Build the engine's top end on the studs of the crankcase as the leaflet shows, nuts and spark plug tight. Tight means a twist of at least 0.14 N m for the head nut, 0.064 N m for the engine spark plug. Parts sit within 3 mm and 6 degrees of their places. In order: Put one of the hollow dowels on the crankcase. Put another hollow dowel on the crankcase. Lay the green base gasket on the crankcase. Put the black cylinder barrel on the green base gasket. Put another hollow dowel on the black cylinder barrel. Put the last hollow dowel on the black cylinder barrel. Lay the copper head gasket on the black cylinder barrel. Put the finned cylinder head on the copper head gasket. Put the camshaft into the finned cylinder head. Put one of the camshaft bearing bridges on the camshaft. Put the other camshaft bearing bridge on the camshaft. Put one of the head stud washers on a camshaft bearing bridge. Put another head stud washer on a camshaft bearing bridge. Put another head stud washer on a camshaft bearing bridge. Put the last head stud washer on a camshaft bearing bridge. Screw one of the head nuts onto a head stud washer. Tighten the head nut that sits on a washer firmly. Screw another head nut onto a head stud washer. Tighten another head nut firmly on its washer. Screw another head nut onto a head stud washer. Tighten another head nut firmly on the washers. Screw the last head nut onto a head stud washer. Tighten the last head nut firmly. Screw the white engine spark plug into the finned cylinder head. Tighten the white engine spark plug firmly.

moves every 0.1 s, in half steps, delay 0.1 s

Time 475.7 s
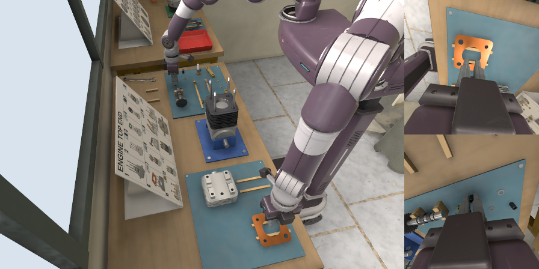C548 R464694509501600500492500600011e508583500 L550683326500600499402499479014e560558338

hold
L502500501
hold
hold
hold
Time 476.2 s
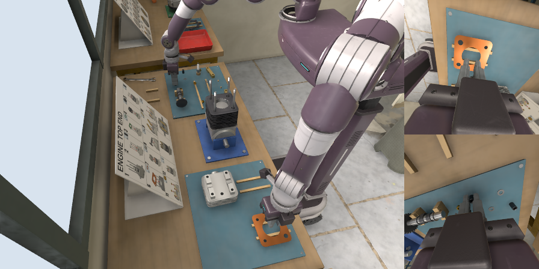C548 R464694509501600500492500600011e508583500 L550684326500600499402500479014e560558338

R501500502
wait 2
R502498501
hold
R502494501
R502488499
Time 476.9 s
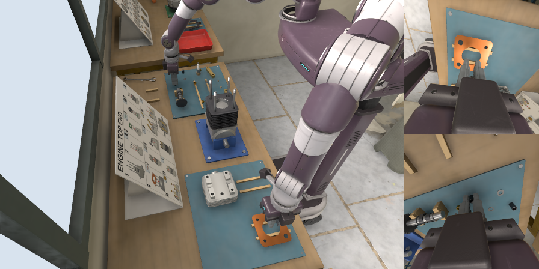C548 R464694510501600500492500600011e508583500 L550684326500600499402500479014e560558338

R506476493
R515462483
R527448468
R538438452
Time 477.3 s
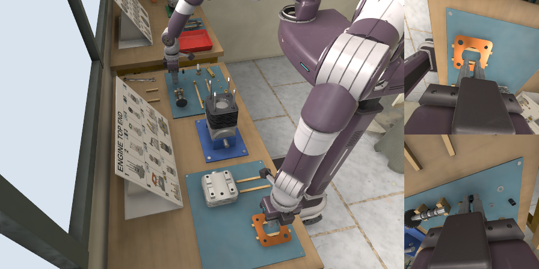C548 R466689508501600500492500600011e507576499 L550684326500600499402500479014e560558338

R545432440
R551432433
R554432432
R554432432
